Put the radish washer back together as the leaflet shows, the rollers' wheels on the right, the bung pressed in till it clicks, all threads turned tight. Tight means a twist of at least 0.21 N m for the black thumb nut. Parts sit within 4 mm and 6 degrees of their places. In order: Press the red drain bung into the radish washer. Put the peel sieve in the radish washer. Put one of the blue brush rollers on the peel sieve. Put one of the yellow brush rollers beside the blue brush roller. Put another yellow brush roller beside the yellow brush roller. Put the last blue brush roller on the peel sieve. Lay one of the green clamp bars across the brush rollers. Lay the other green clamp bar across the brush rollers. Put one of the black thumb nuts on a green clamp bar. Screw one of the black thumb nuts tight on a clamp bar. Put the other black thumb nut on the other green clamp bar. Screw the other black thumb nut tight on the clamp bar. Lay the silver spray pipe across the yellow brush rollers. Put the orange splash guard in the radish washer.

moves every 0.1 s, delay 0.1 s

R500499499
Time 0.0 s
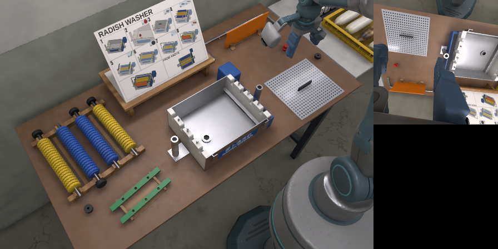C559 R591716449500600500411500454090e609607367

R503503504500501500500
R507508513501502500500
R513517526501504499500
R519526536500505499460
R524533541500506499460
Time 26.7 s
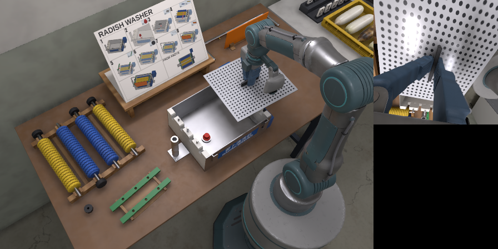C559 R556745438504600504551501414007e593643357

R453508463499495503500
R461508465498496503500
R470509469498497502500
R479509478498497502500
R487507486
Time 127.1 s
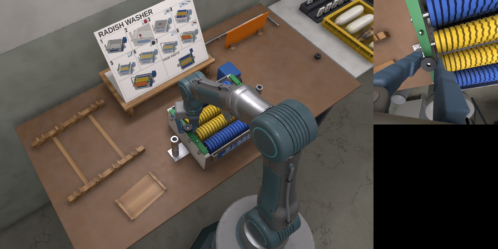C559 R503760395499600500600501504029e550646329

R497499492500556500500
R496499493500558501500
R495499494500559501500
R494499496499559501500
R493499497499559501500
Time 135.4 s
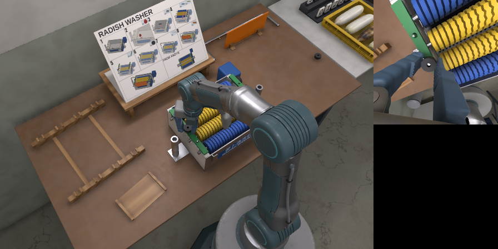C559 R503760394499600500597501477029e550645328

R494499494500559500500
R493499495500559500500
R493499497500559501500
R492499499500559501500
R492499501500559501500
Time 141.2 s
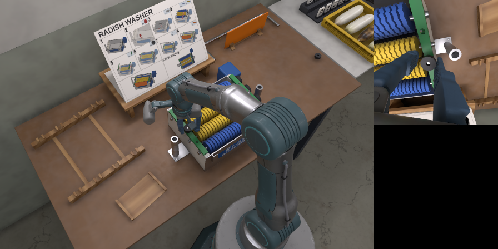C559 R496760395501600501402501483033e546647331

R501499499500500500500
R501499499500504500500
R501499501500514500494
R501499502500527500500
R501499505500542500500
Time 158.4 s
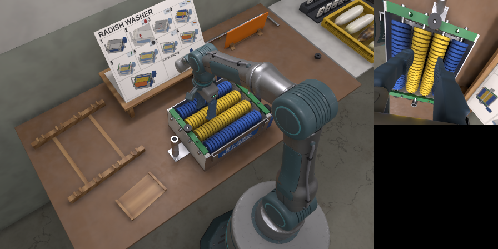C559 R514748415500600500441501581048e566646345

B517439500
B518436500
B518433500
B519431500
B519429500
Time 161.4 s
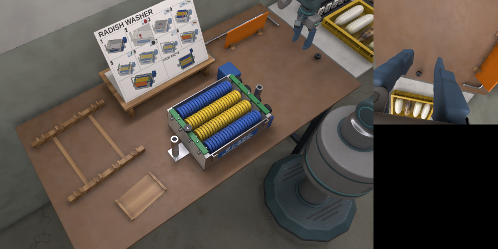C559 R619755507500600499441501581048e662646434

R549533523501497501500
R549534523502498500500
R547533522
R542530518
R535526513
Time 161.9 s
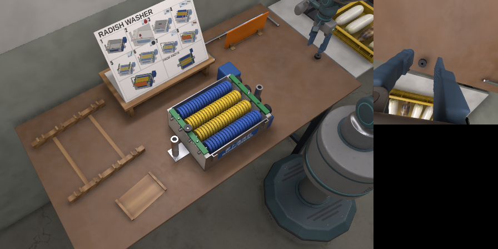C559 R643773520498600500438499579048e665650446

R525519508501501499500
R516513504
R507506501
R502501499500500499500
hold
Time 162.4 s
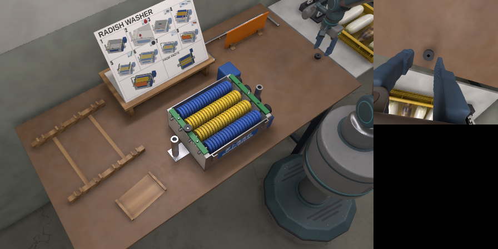C559 R653781523499600500439499579048e668653454

hold
hold
hold
R500508500
R500518500500501499500
R500523499
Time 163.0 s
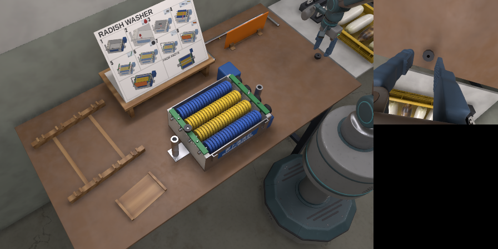C559 R653784524499600500439500579048e668653455

R500520498
R501516497
R502511497
R502506497
hold
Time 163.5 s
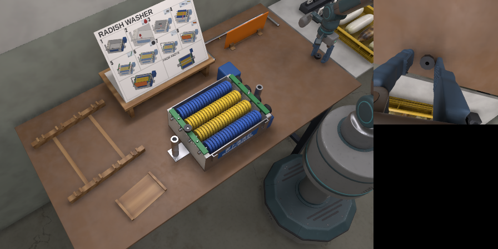C559 R654793523500600500440500580048e666657461

hold
hold
hold
R499498499500500500479
hold
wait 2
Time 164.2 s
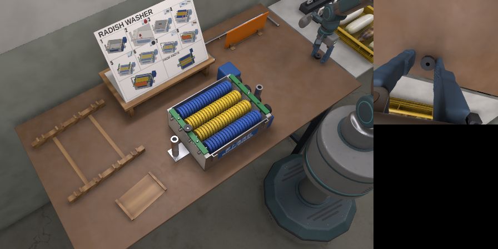C559 R654794523500600500440500580036e666657461

R500498499
R500490499
R500483499501499500500
R496483496501493499500
R490487491500484499500
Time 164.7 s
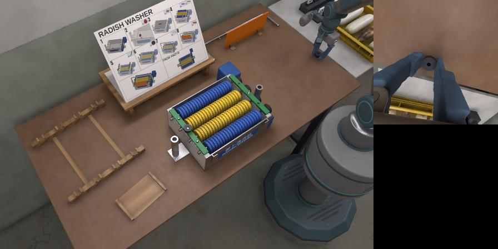C559 R654790523500600500439500579029e667655459

R482488485499470499500
R476488479499459499500
R472487475499452499500
R471486473499450499500
R472485473499450499500
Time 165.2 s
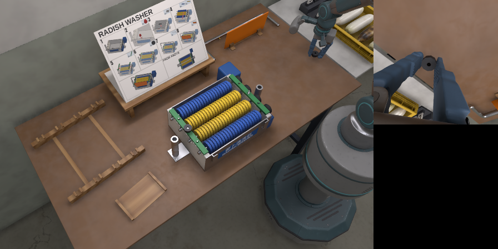C559 R644784514502600501405502532029e664652450

R472484472498450499500
R472483472498449500500
R471482471498449500500
R471481471498449501500
R470480471497450501500
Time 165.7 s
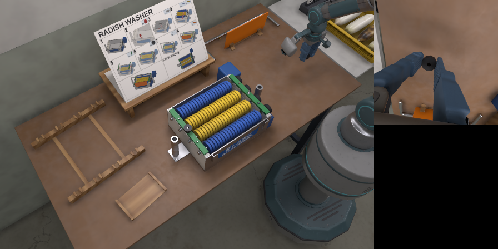C559 R629776499504600502419504442029e662647436

R470478471497450501500
R468477470498449501500
R467476470498449502500
R466475470497450502500
R464476470497450502500
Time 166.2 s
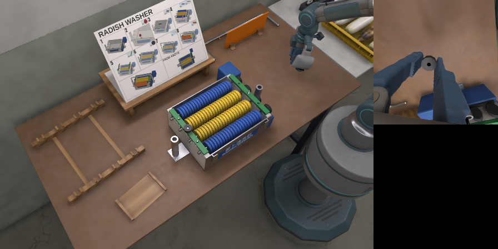C559 R612764483501600501500501400029e663644425

R463477469498449502500
R463479469499449503500
R464481469499450503500
R464483470499450502500
R465487469499449502500
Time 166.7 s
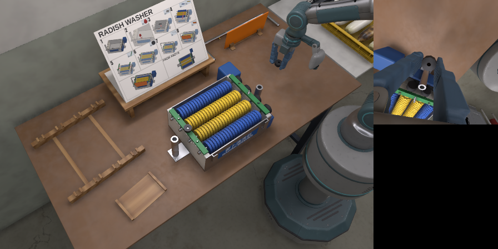C559 R593753467498600499581501442029e663644419

R467491469500449502500
R468495469500449501500
R470498469501450501500
R473501470501452501500
R478503474501457501500
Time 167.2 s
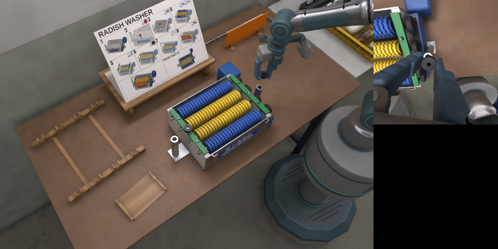C559 R575750450499600498595502532029e656645418

R483505478501464500500
R489505484501474500500
R493504490501484500500
R498502495500492501500
R500500498500498501500
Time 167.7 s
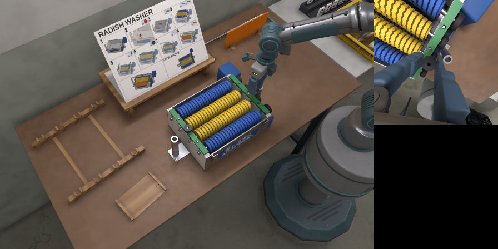C559 R567752440500600500561500579029e650646417

hold
hold
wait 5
R502498500
hold
hold
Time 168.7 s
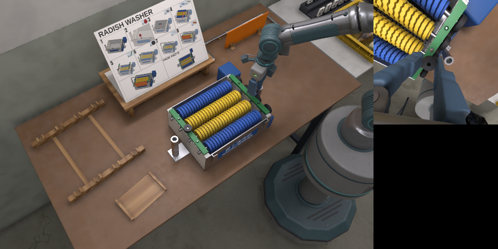C559 R567753439500600500559500581029e650646417

hold
R501500500
R499501502
R498502503
R498502503
R498502502
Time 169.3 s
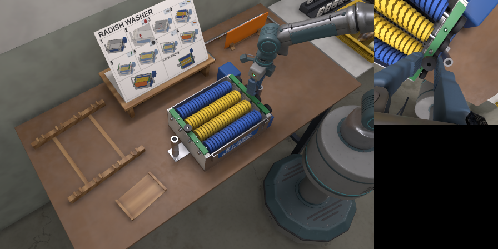C559 R566754440500600500559500581029e649647418

R498502502
R497502503
R498502503
R498502502
R499503501
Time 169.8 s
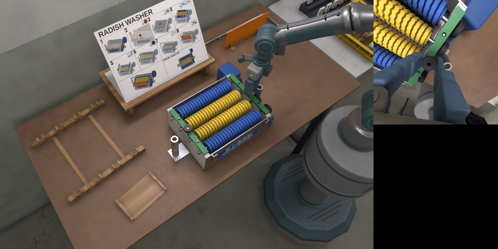C559 R564755442500600500559500581029e646647419

R500504500
R501505500
R501499500
R501498500500500500497
hold
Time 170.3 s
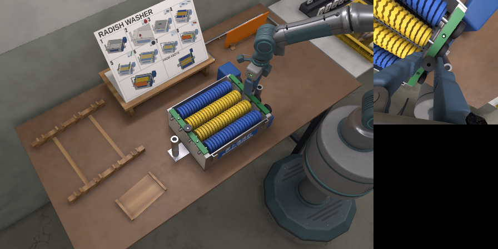C559 R563756442499600500559500581029e645648419

hold
hold
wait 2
R502500499
R502501499
R501501500
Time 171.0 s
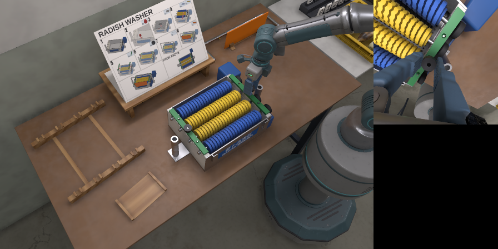C559 R564756442499600500559501581029e646648419

R501502500
hold
R501501500
R501501500501500500500
R502501500
R502501499
R501501499
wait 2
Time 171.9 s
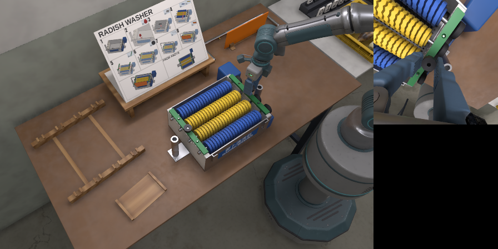C559 R563756442499600500559500581029e646648419

R500501500
hold
R501501501
R503501501
hold
R504501501
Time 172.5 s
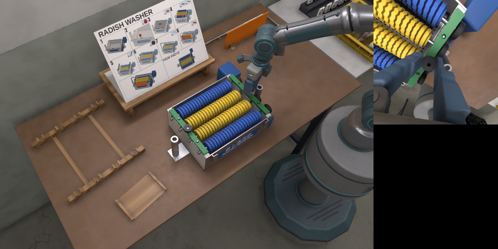C559 R563756442499600500559501581029e646648419

R504501500
R504501499
R504501497
R502501497
R501501497
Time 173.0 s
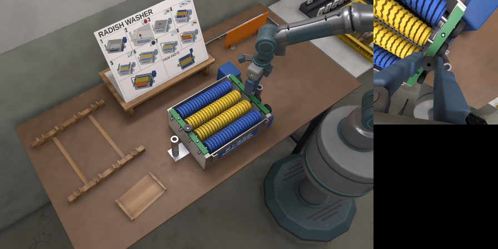C559 R564756442498600500559501580029e646647419

R500501497
R499501498
R498501499
hold
R500501501
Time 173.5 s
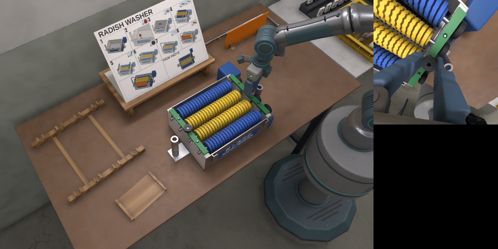C559 R563756442499600501559500581029e646648419

R500501502
R500501502
R501501503
hold
R502501501
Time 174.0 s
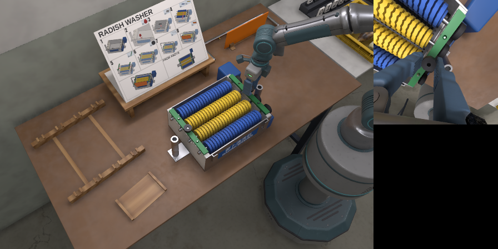C559 R563756442499600500559501581029e645648419

R502501500
hold
R502501500500499499500
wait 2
R503501501501500500500
R504501503
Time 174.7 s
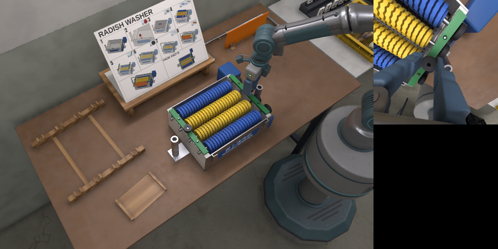C559 R563756442499600500558501581029e645648419

R505501504
R506501504
R506502503
R504502501
R503501500
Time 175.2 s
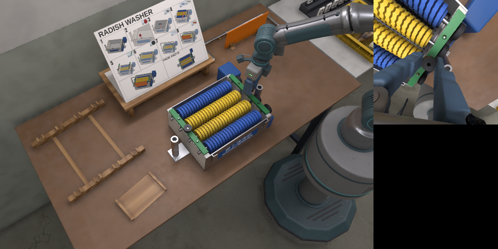C559 R563756442498600499558502581029e646648419

R502501498
R501502498
R500501497
R501500499500501500500
R502499500
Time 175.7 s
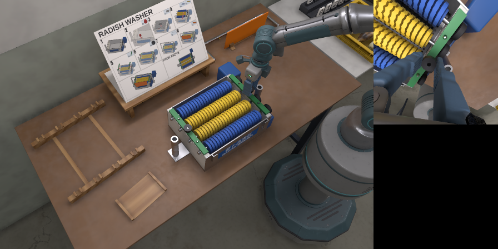C559 R563757442499600500558500581029e645648419

R502500501
R502501500
R502502500
hold
R502501499
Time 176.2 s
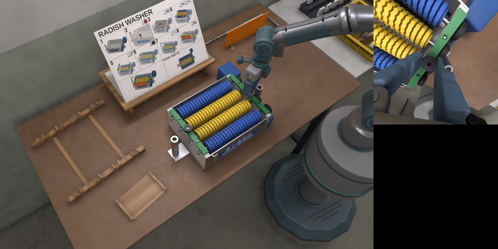C559 R563758442499600500559501581029e645648419

R502501499
R501501500
R501501500
hold
R502500499
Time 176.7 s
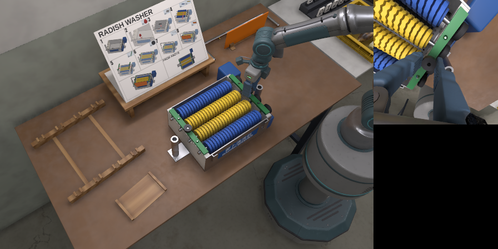C559 R563759442499600500559501581029e644648419

R502501500
hold
R501502500
hold
R501501500
R501501500500501500500
R501501499
hold
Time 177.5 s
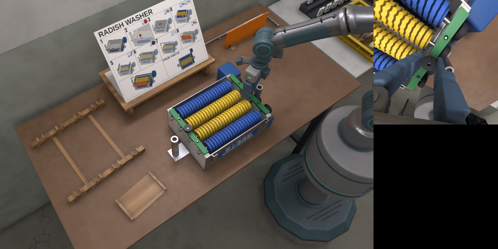C559 R563759442499600500560501580029e644648419

R501499500
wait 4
R502499499500511500500
R503500497500525500500
R504500495500540500500
R504500494500551500500
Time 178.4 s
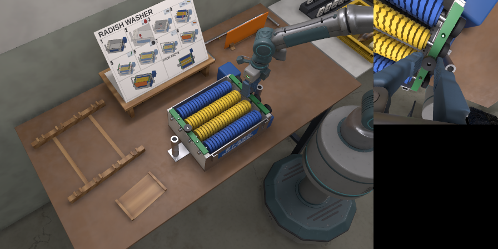C559 R563759441499600500573501569029e644648419

R503500493500558500500
R502500492500560500500
R500500492500560501500
R499500493499560501500
R497500493499560501500
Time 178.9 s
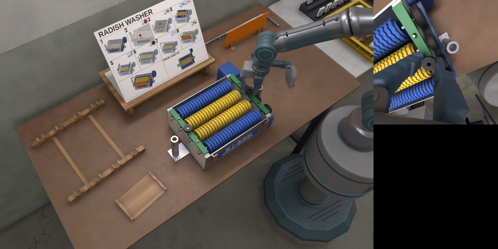C559 R564759438499600501596501473029e645648417

R496500495499560500500
R495500496499560500500
R495500497499560501500
R494500499500560501500
R494500500500560501500
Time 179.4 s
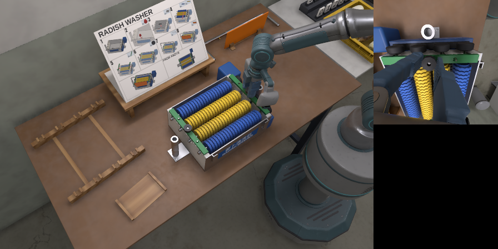C559 R561759435500600501519501402029e643649417

R495500502500560501500
R495499503500560501500
R496499505500560501500
R498499506500560501500
R499499506500559501500
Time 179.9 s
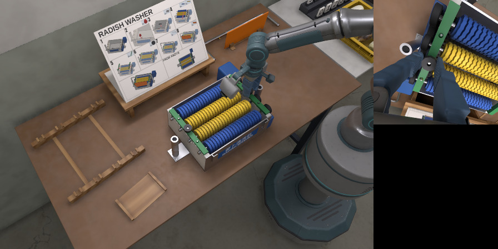C559 R558759437501600500420500440029e639650418

R501499507500559501500
R502499507500560501500
R504499506500560501500
R505499506501559500500
R507499504501559500500
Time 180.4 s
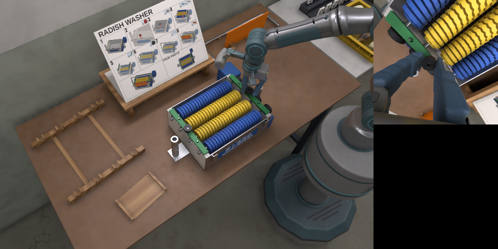C559 R557759440499600499411500545029e639650420

R508499503501559500500
R508499502500556500500
R507499500500545500500
R506499500500532500500
R504498499500517500500
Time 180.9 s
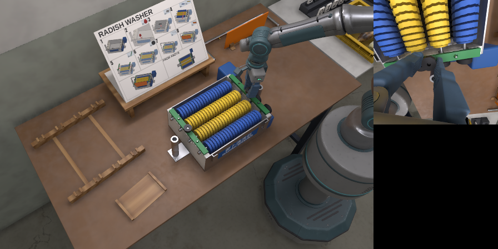C559 R560759442498600499491501600029e642649420

hold
hold
hold
R501499499500499500510
hold
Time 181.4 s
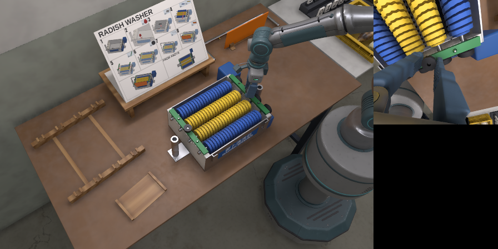C559 R561759442498600500507501600029e642649420

hold
hold
R500498500500493500500
R498498501500482500500
R496498501500468500500
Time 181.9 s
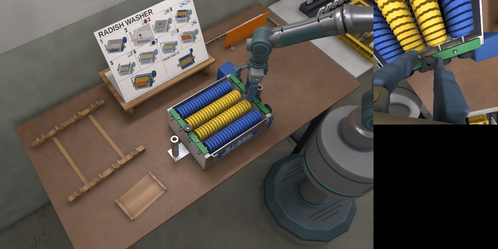C559 R560759443499600500499500600039e642649420

R495499500500455500500
R494499497500446500500
R494499495500442500500
R495498493500441501500
R497499492500441501500
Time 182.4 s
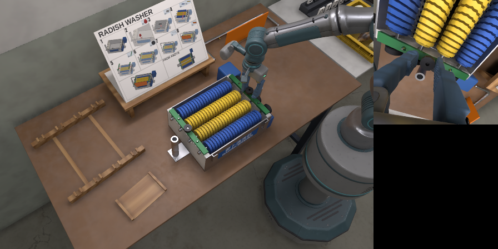C559 R557759441500600499420501561039e639650420

R499498491500441501500
R501499491500441500500
R503499491500441500500
R504499492500441500500
R506498493500441500500
